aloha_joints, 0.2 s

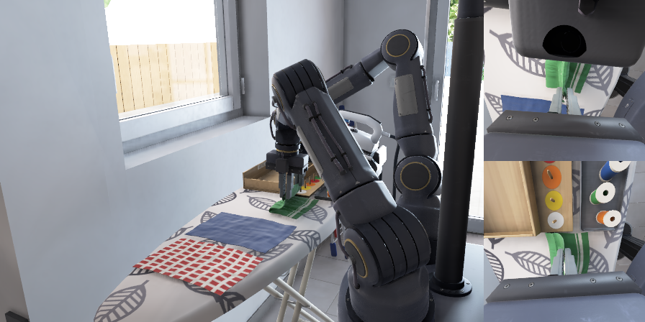R joints 5 14 1 108 -24 56 -83, 420 -282 985, 6 0 -100, -100 -3 -6, 3. L joints -43 53 11 75 -26 68 -25, 413 -163 985, 6 0 -100, -100 -4 -6, 8. Torso joints 511. Base. Camera -66 877 1399, 49 -83 -26, -86 -50 -5
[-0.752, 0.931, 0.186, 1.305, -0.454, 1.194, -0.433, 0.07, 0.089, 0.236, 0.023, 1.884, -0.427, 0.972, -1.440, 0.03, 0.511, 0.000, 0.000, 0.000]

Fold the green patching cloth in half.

[-0.743, 0.917, 0.181, 1.216, -0.466, 1.263, -0.482, 0.05, 0.060, 0.242, 0.041, 1.781, -0.418, 1.053, -1.435, 0.02, 0.511, 0.000, 0.000, 0.000]
